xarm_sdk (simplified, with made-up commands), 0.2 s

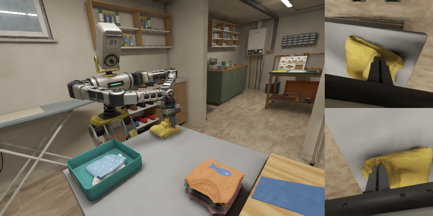R 464 164 55, 8 7 -99, -12 -99 -8, 2. L 356 181 60, 12 -33 -94, 18 94 -31, 3. Base. Camera 1044 -481 460, -69 66 -31, 71 70 -7
right.set_servo_cartesian([463.5, 163.9, 55.3, -175.5, -4.2, -7.4])
right.set_gripper_position(18)
left.set_servo_cartesian([355.6, 181.5, 59.8, -161.9, 10.1, 172.6])
left.set_gripper_position(23)
base.move(0.0, 0.0, 0.0)

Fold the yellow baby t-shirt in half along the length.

right.set_servo_cartesian([463.7, 168.2, 44.3, -175.9, -4.6, -7.3])
right.set_gripper_position(0)
left.set_servo_cartesian([355.3, 185.6, 48.7, -159.4, 9.9, 172.5])
left.set_gripper_position(12)
base.move(0.0, 0.1, 0.0)
